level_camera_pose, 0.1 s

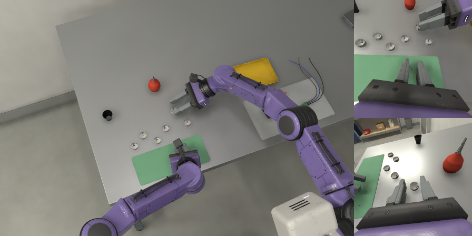R -12 1295 669, -82 51 -26, -31 0 95, 38. L 6 1296 503, -14 68 72, 98 0 19, 22. Camera 1325, 0 90 43, 100 1 0
R497824417418551474469500595038 L501824376486568572598500519022

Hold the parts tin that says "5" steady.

R497824417418551474470500595038
